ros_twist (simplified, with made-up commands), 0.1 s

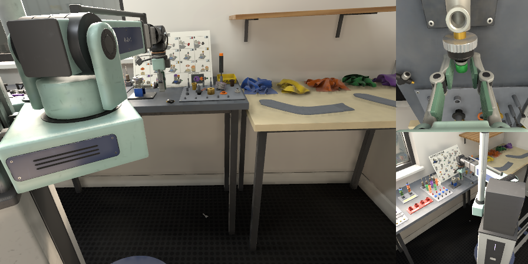R 382 474 891, 0 0 -100, 48 88 0, 23. Base. Camera 68 -543 1161, 39 81 -44, 89 -45 -5

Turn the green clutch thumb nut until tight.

twist: {linear: {x: 0.005, y: 0.008, z: -0.002}, angular: {x: 0.79, y: -0.39, z: 0.00}}
gripper: {position: 0.023}
cmd_vel: {linear: {x: 0.000, y: 0.000}, angular: {z: 0.00}}
